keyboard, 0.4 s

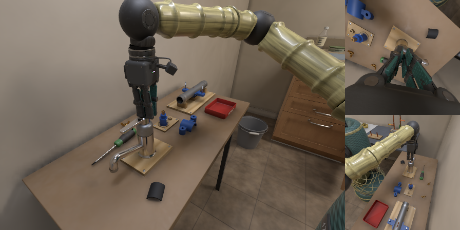R -74 239 421, -1 100 0, -35 0 -94, 10. Camera 1199, 0 52 86, 100 0 0

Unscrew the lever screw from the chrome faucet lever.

> d1 q1 z15
